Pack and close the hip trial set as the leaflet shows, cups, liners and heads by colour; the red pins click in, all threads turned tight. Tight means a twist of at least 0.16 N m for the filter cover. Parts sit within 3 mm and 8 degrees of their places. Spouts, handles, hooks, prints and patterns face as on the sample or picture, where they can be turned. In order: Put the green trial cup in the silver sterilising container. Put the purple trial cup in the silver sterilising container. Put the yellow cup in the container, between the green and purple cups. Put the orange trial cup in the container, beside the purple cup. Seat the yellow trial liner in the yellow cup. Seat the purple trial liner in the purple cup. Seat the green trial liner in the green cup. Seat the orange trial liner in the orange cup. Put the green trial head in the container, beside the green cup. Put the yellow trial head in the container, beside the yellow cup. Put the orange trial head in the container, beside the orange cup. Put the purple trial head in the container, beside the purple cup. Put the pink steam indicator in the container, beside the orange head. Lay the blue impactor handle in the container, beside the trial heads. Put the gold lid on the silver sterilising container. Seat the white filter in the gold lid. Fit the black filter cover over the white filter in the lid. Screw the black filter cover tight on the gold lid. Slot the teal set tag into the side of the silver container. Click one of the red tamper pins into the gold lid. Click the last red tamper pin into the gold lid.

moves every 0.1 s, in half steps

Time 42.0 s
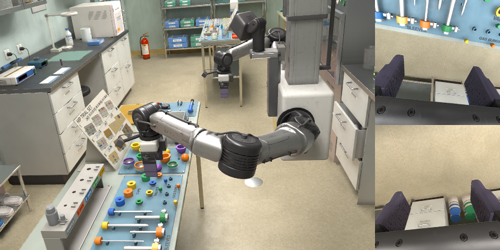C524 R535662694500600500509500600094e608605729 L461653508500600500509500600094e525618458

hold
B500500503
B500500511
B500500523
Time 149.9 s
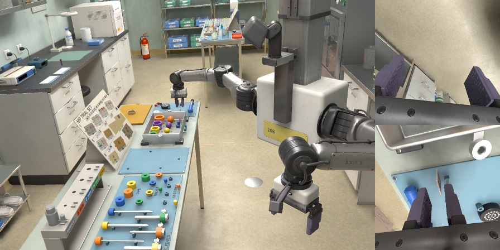C524 R471702763499600500400499508024e538645716 L555653432500600500437500577094e635618442

R496536499500490500500
R497534500
R500528500
R498518499
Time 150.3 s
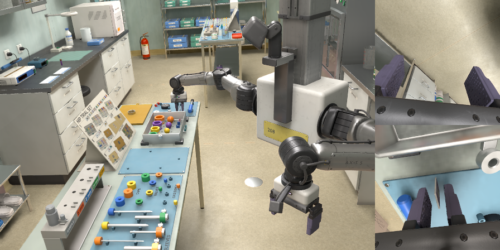C524 R471709763500600500400500505024e536648715 L555653432500600500437500577094e635618442

R500510500
hold
hold
R500500500500500500476
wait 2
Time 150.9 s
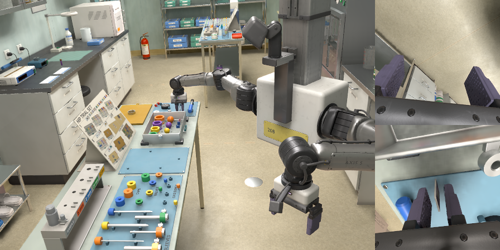C524 R471710763499600500400499505023e536649715 L555653432500600500437500577094e635618442

hold
hold
hold
hold
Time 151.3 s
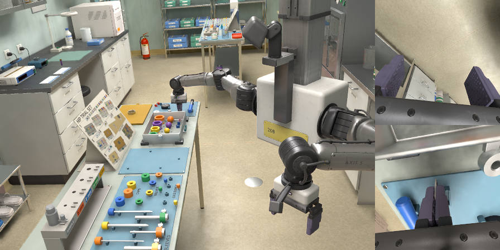C524 R471710763499600500400499505001e536649715 L555653432500600500437500577094e635618442

hold
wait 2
R500482500
R500460497
R499434492498500499500
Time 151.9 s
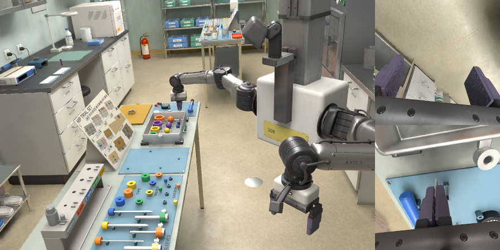C524 R471704763499600500400499505001e537647716 L555653432500600500437500577094e635618442

R501418480496500499500
R499416456493502499500
R499432430490504500500
R498464406486504502500
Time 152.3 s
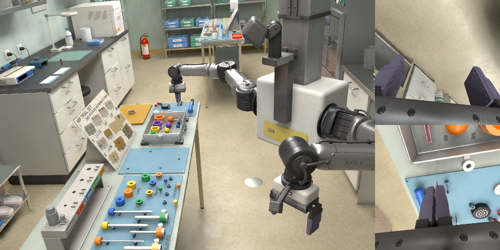C524 R470689752500600495400500507001e542639717 L555653432500600500437500577094e635618442

R500498398484504500500
R501534412486504502500
R500556436489502501500
R500562464
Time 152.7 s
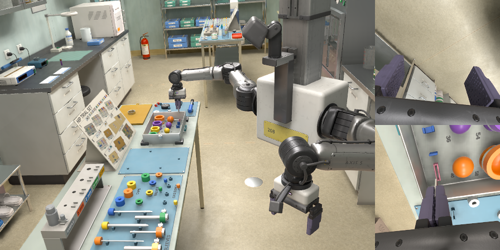C524 R470696737499599487400500509001e548642717 L555653432500600500437500577094e635618442

R500554484
R501540496
R500524500
R500512500
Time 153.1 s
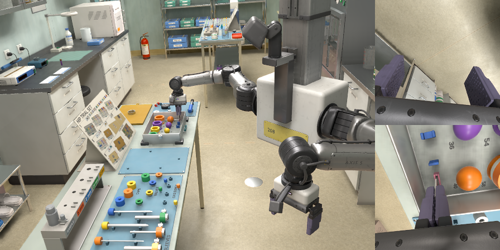C524 R470703736499599486400500509001e548645717 L555653432500600500437500577094e635618442

hold
hold
hold
R500504500
R500510500
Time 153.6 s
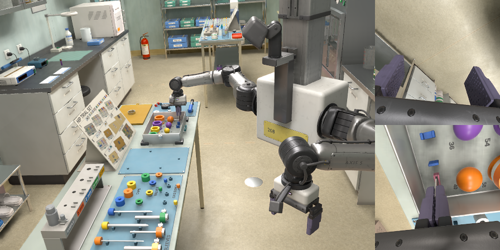C524 R470704735499599486400500508001e548645717 L555653432500600500437500577094e635618442

R498512499
R500512500
R500508503
R501504506
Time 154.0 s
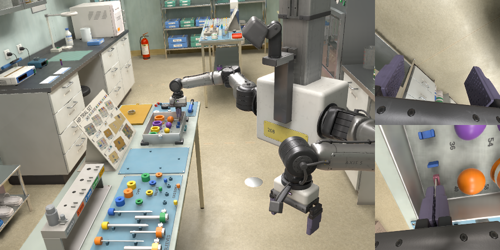C524 R470706736499599486400500509001e548646717 L555653432500600500437500577094e635618442

R499500504506500499500e500502500
R498502499514500498500e502498501
R498504496518500499500
R501504496518500499500
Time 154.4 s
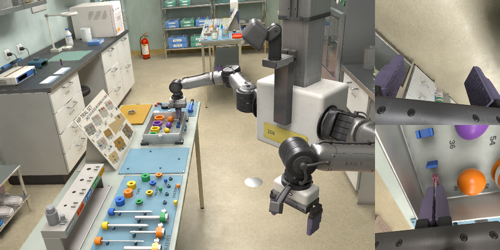C524 R470707736499600496400500508001e548646717 L555653432500600500437500577094e635619442

R500502497513500500500
hold
hold
hold
R501508498
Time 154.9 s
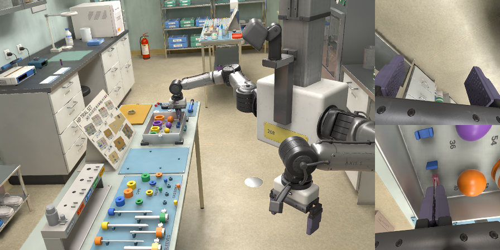C524 R470707735500600500400500508001e549645717 L555653432500600500437500577094e635619443

R501514498
R500512500
hold
hold
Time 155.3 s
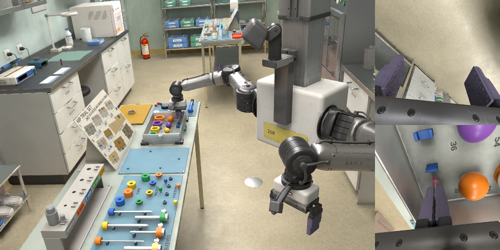C524 R470709735499600500400499508001e548645717 L555653432500600500437500577094e635619443

hold
R501500498501500498513
hold
hold
hold
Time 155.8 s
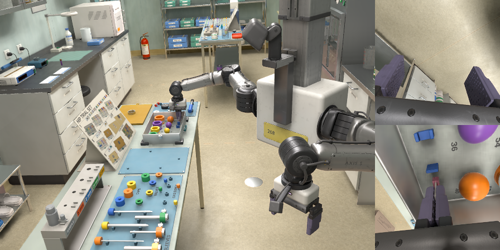C524 R470709735500600500400500508006e548645717 L555653432500600500437500577094e635619443

hold
hold
R500492500
R500474500
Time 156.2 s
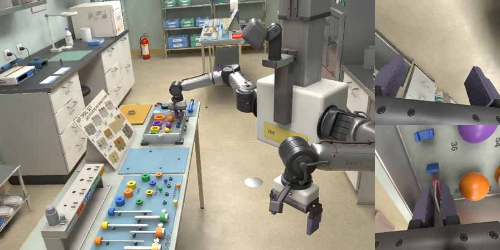C524 R470709735500600500400500508014e548645717 L555653432500600500437500577094e635619443

R502454507500502500524
R507438521
R517442547
R528462574
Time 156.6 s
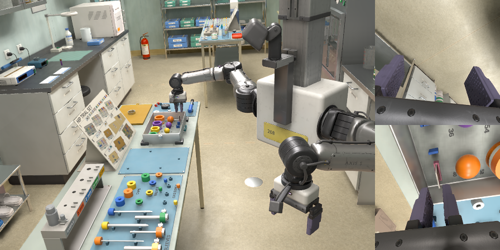C524 R472698739500600500400500509023e550641717 L555653432500600500437500577094e635619443

R535482591
R537494598
R535500597500498500500
R535506597
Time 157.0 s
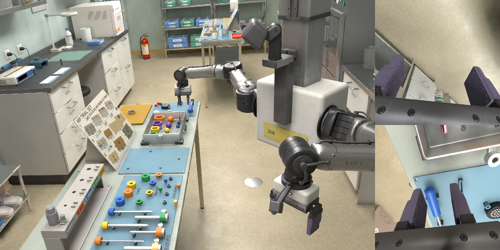C524 R479695759500600500400500509038e549641717 L555653432500600500437500577094e635619443

R535512591
R532516582
R526520567
R519522553
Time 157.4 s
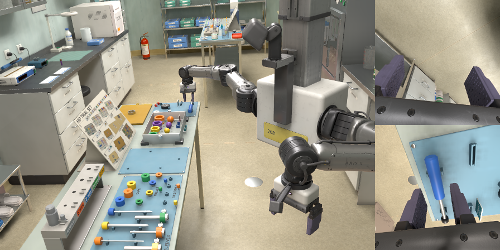C524 R486698776500600499400500509038e542644717 L555653432500600500437500577094e635619443

R513522538
R507516523
R504510511
hold
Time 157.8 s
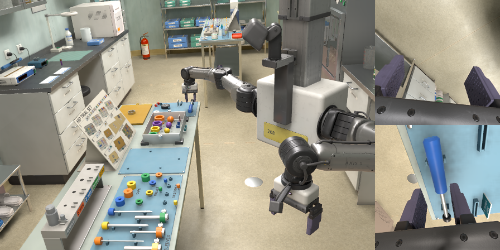C524 R488702781500600500400500508038e536647716 L555653432500600500437500577094e635619443

R499502502
hold
hold
hold
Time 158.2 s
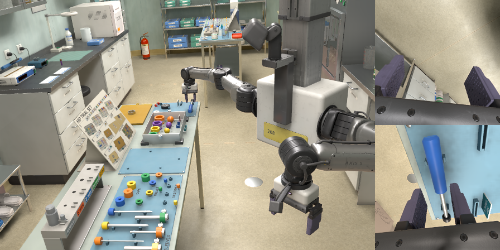C524 R488702781500600500400500508038e536648716 L555653432500600500437500577094e635619443

R497516500
R494534501
R493546499
R497544500
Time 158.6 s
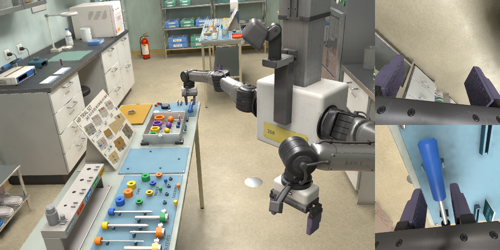C524 R487706782500600500400500508038e533651715 L555653432500600500437500577094e635619443

R500536500
R500524500
hold
hold
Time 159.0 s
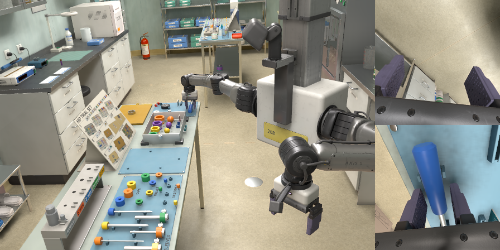C524 R487713781500600500400500509038e532654714 L555653432500600500437500577094e635619443

hold
R502500501500500500474
R502502501
hold
